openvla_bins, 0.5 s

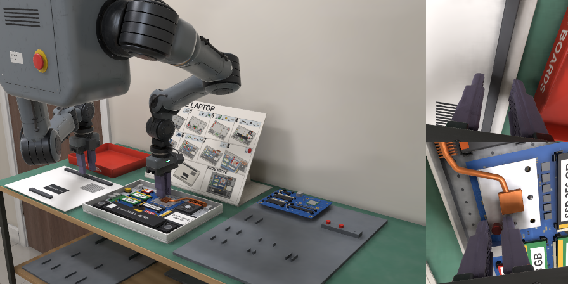R -155 156 1640, 2 95 30, -62 24 -75, 16. L -443 93 1840, 2 95 30, 64 -24 73, 31. Base. Camera 671, -2 -95 -30

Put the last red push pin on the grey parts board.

128 128 128 128 126 127 0 128 128 128 128 128 128 85 128 128 128
